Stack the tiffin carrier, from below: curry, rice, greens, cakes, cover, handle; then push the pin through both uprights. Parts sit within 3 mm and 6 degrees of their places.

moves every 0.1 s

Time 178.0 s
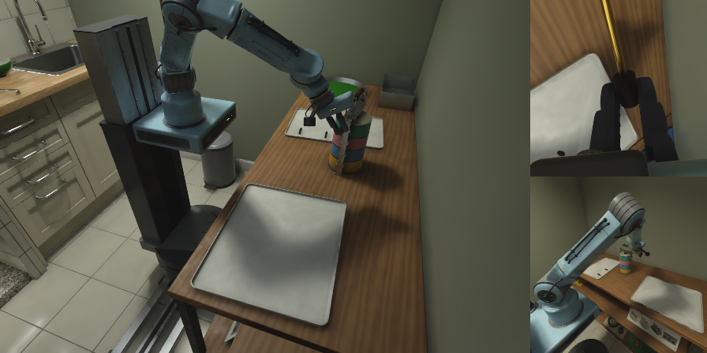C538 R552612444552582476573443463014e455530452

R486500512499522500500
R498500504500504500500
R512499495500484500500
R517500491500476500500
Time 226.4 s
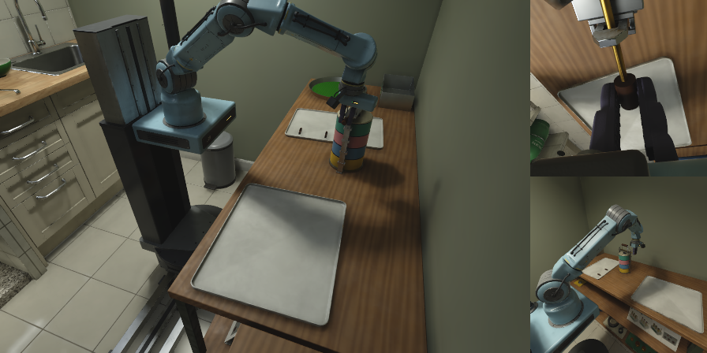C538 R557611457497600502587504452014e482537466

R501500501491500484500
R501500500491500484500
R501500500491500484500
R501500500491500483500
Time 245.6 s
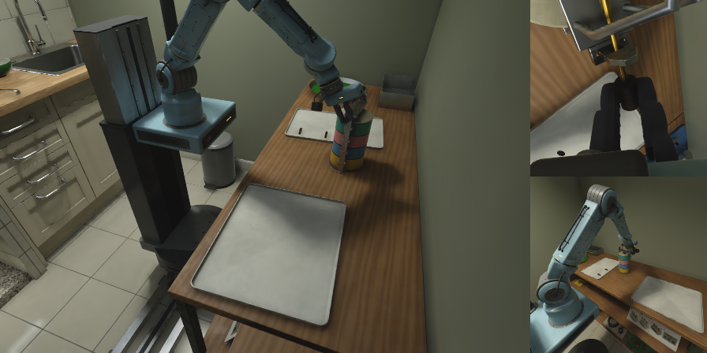C538 R560612460545586476575449458014e473519481

R500499502
R500499502499499499500
hold
hold
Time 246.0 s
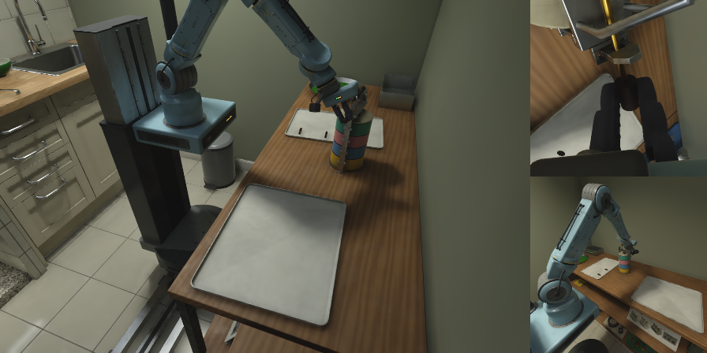C538 R560612460550582472572443460014e474518485

R501500500
R500500500500499500510
R500500500500499500508
R500499500
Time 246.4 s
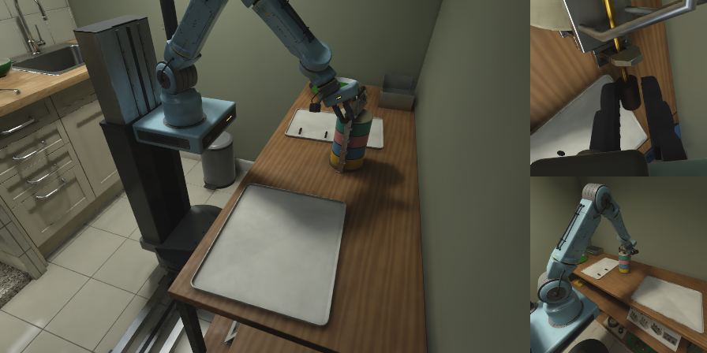C538 R561612460550582473572443461023e474518485

hold
hold
R499500498
R498501497
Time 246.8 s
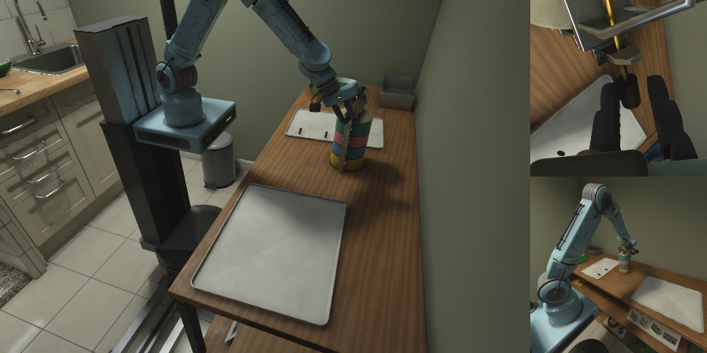C538 R560612460550582473572443461022e473518485

R499501497
R500500497
hold
hold
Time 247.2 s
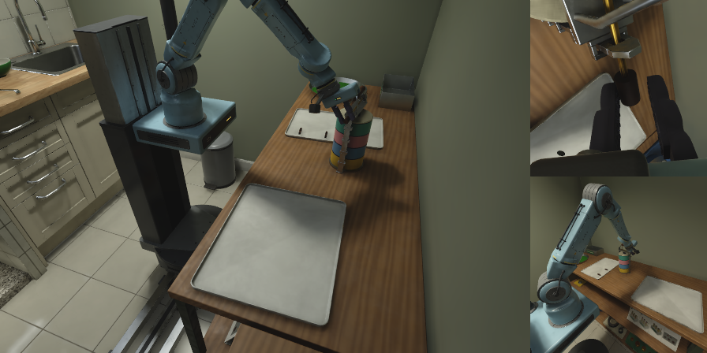C538 R560612459550582473572443461022e473518484

hold
R500500499500500500477
hold
hold
hold
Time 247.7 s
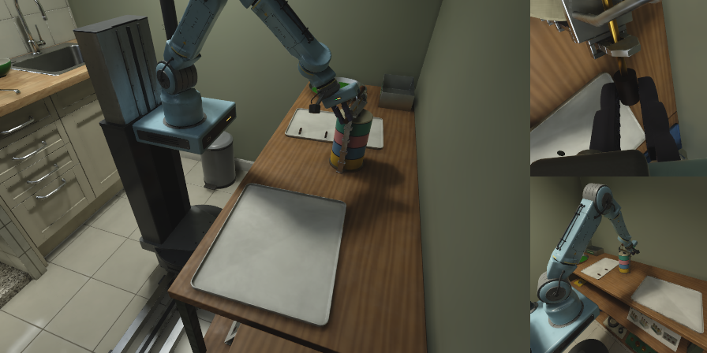C538 R560612459550582473572443461015e473518484

hold
R500500500
hold
hold
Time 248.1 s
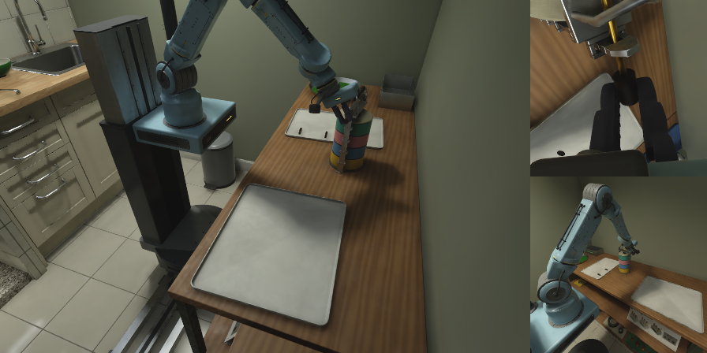C538 R560612459550582473572443461014e473518484

R500500501502500505500
R500500501505500510500
R501500502507500513500
R500499502508500515500
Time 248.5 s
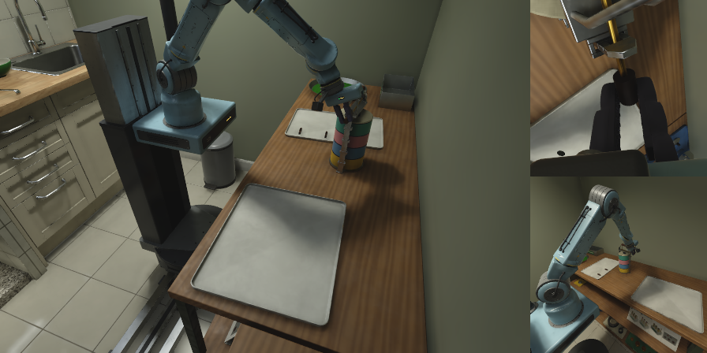C538 R560612459539589478579455458014e472522476

R500499502509500516500
R500500502510500517500
R500500503510500516500
R500499503509500516500
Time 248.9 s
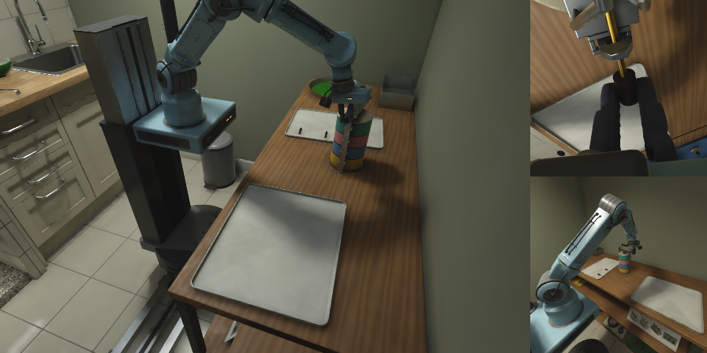C538 R559612459516598492587482453014e477529469

R500499503509500516500
R501499502509500516500
R501499502509500517500
R501499502509500517500
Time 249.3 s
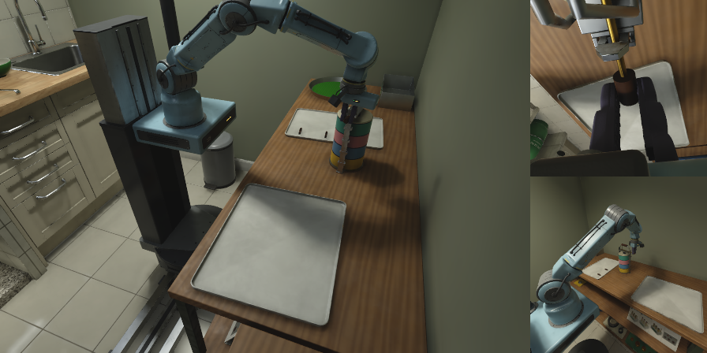C538 R559611459491599505588510453014e486539469

R501500503506500511500
R501501502498501497500
R501501502493501487500
R501501503491500484500
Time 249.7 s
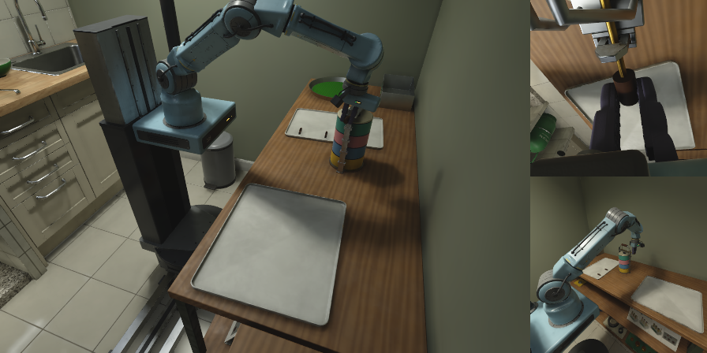C538 R559611460491599505587510452014e486539469

R502501502491500483500e477477498
R502501502491500483500
R502501502491499483500
R503501502491499483500
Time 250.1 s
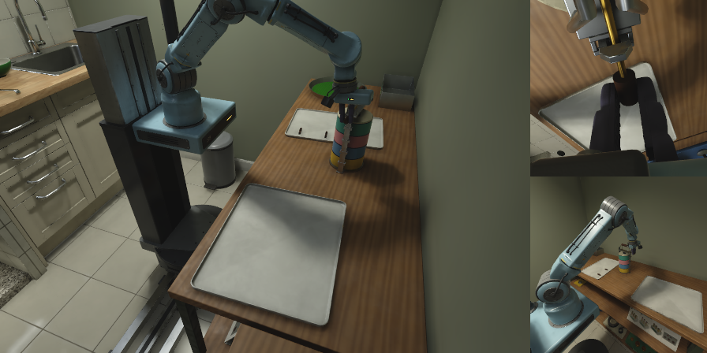C538 R559612459516598491586482452014e477529470

R503500502490500483500
R502500502490500483500
R502501502491499484500
R502501502492499485500
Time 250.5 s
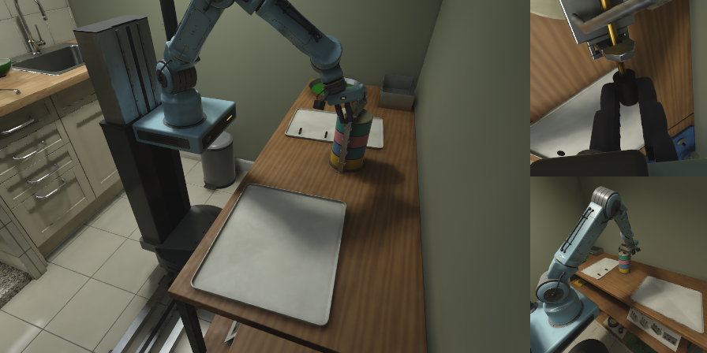C538 R560612459539590478578455457014e473522476

R502500502493499487500
R502500503498499496500
R501500503503499506500
R500500503507499511500
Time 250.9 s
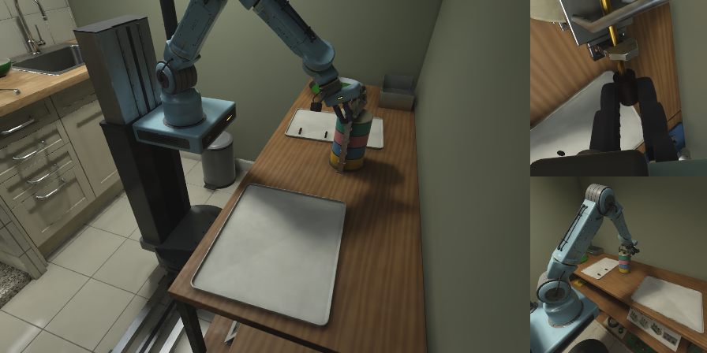C538 R560612459544586475576449459014e473520480

R500499503508500514500
R500499503509500516500
R501499503510499516500
R501499503510499516500
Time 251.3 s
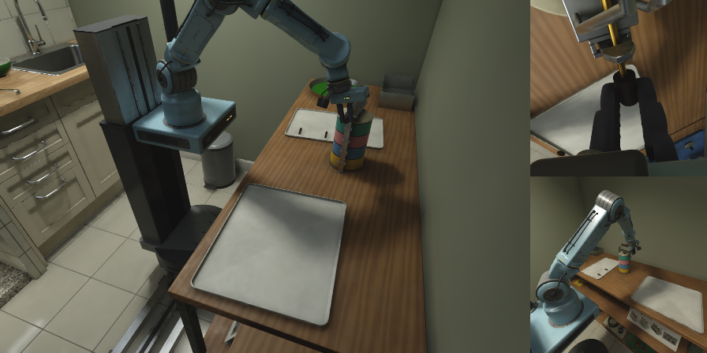C538 R560612459523596487585473454014e475527471

R500499504510500516500
R500499504510500516500
R501499503510500517500
R501499502510500517500
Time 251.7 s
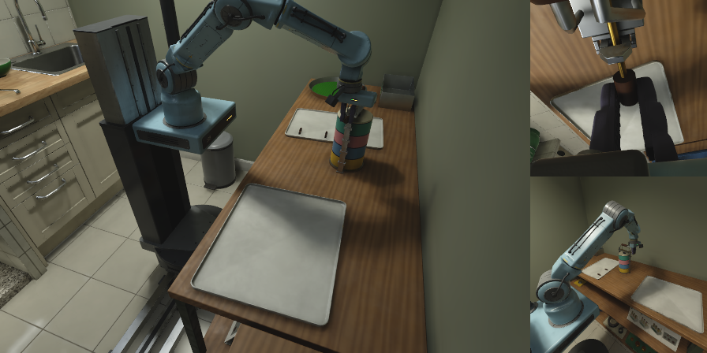C538 R559611460501600499588498452014e483535469

R501499502509500516500
R500499502507500512500
R501500502500500500500
R501501502494500489500
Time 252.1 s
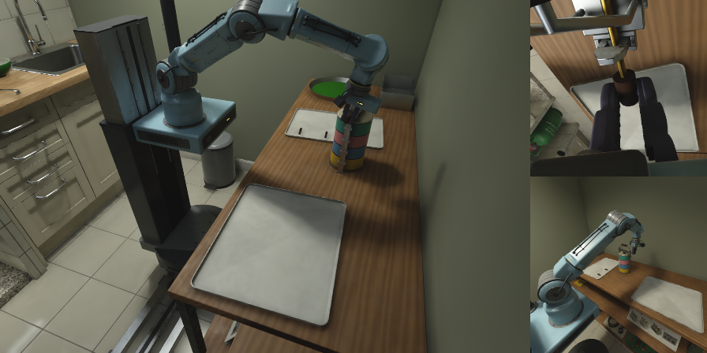C538 R559611460484598509587518453014e489542470

R501501502491500484500e477477496
R502501502491500483500
R502501502491500483500
R502500502491500483500
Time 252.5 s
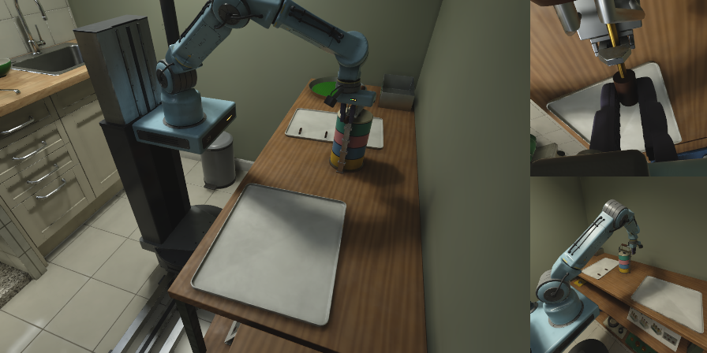C538 R559612460508600495587491452014e480532469

R502501501491499483500
R502501501491499483500
R502500501491500483500
R502500501491500483500
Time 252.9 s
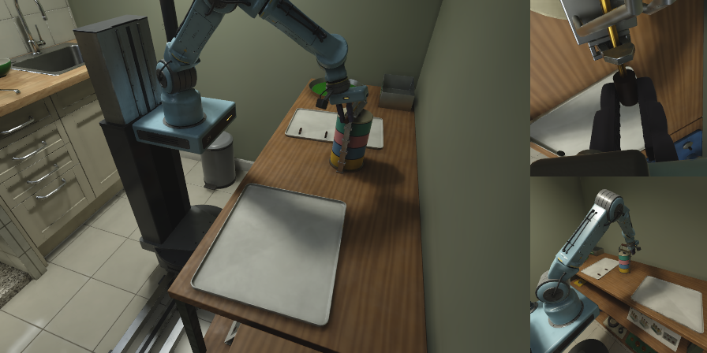C538 R560612459532593482581463455014e473524473

R502500501491499485500
R502501501492499486500
R501500502495499491500e503491523
R500500502498499496500
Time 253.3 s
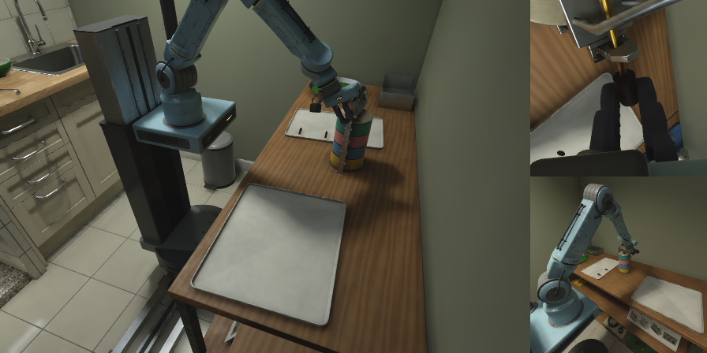C538 R560612459549583472572444460014e474518484

hold
hold
R501500502500499501500
R501500502503499505500
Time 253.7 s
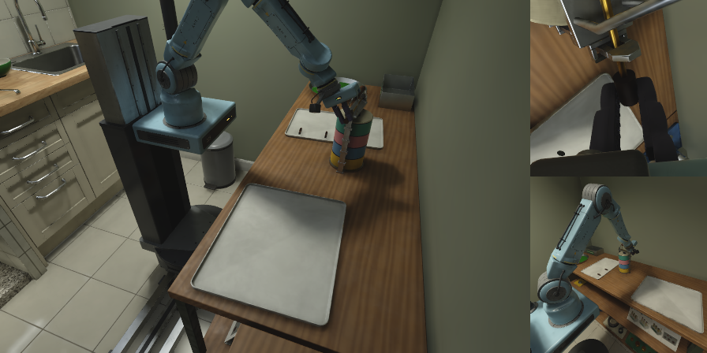C538 R560612459550582472572443460014e474518485

R500499502505500510500
R500499502507500513500
R500499502509500515500
R500500502510499516500
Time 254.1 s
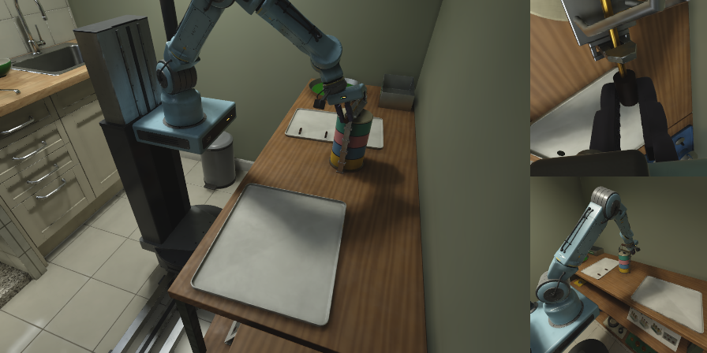C538 R560612459533592480581461456014e473523474

R500500503510500516500
R500499503510500516500
R500499503510500516500
R500499503510500517500
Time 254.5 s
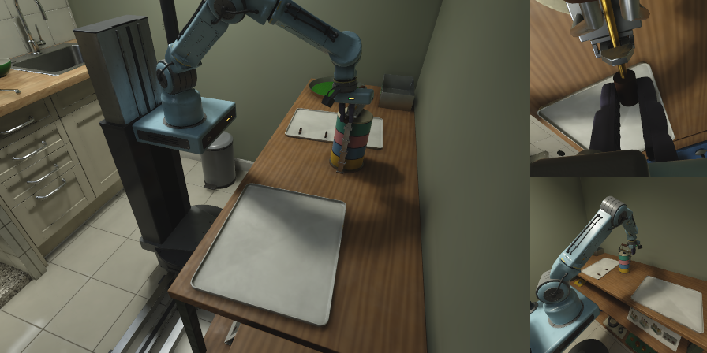C538 R560612460513599493587485453014e479531470

R501498503509500517500
R501499502509500517500
R500499502509500516500
R501500503506500510500
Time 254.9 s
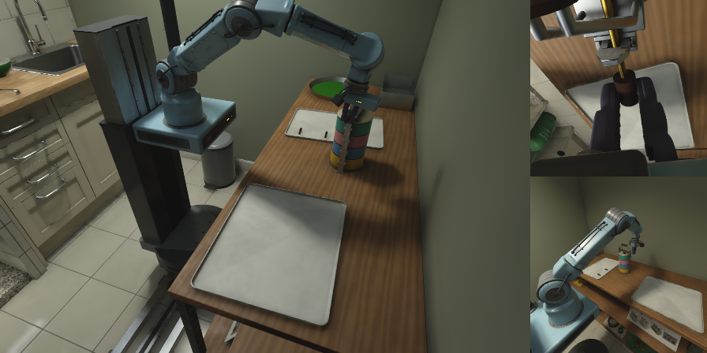C538 R559611460485598508587517453014e489541470

R501501502499500498500
R501501503493500488500
R502501503491500483500
R502501503491500483500
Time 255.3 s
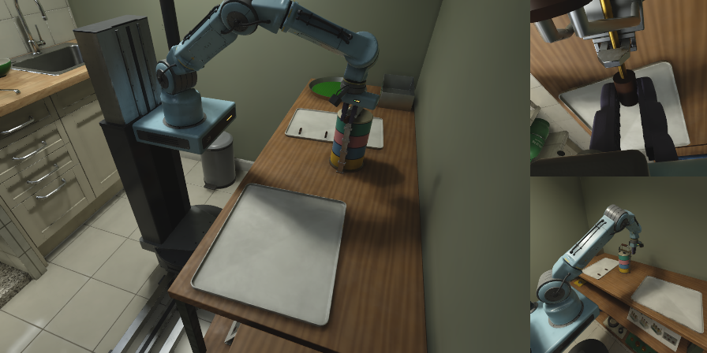C538 R559611460497600501588503452014e484536470

R502501503491500483500e477479499
R502501503491499483500
R502501502491499483500
R503500502491499483500
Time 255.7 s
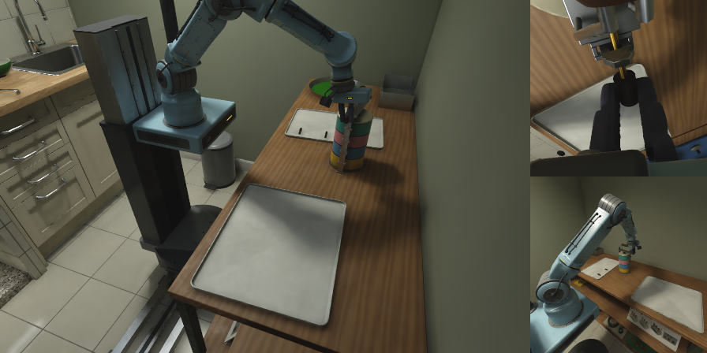C538 R560612460522597487585475453014e476527471

R503500502491499483500
R502501502492499484500
R502501503493499485500
R502500503493499487500
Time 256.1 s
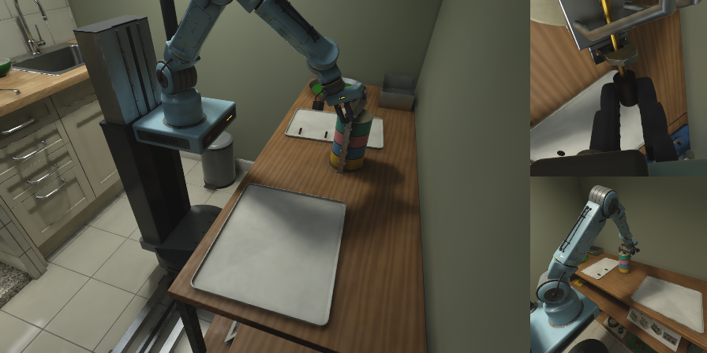C538 R561612460544587475576450458014e473520479

R501500503498499496500
R501499503503499506500
R501500502507499511500
R500500503509500514500
